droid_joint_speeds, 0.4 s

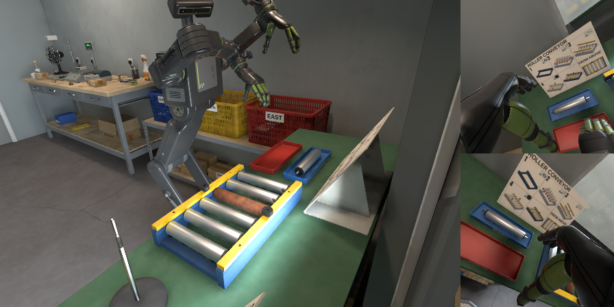R joints 114 27 -97 132 75 -93 114, 374 -58 284, -1 1 -100, 98 -17 -1, 96, tips 15 -12 123, 21 106 124, 4 106 125, -13 107 122, -28 104 102. L joints 124 11 -83 86 87 -96 75, 464 -31 476, 0 0 -100, -100 0 0, 96, tips 15 12 123, 21 -106 124, 4 -106 125, -13 -107 122, -28 -104 102. Torso joints 454. Base. Camera 834 -1036 562, -47 77 -43, 87 50 -6

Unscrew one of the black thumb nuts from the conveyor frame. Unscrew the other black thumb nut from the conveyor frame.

[0.00, 0.01, 0.00, 0.01, 0.00, 0.00, -0.01, 0.00, 0.000, 0.000, 0.000, 0.000, 0.000, 0.000, 0.000, 0.000, 0.000, 0.000, 0.000, 0.000, 0.000, 0.000, 0.000, 0.00, -0.02, 0.00, -0.01, 0.00, 0.00, 0.00, 0.00, 0.000, 0.000, 0.000, 0.000, 0.000, 0.000, 0.000, 0.000, 0.000, 0.000, 0.000, 0.000, 0.000, 0.000, 0.000, 0.000, 0.006, -0.110, -0.041]
